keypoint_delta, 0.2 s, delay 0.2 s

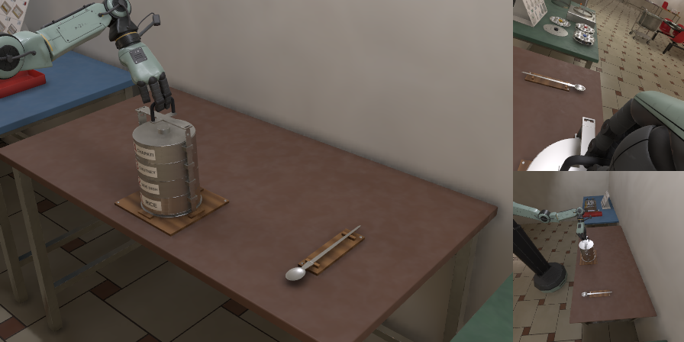R -263 692 1594, 16 98 12, 45 4 -89, 0, tips 19 51 147, 30 63 149, 8 61 149, -13 52 68. Base. Camera 999, -1 49 87, 100 2 0

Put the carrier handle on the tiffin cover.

R500508500500499501500499501t501508497i499497499m500497498r500500500
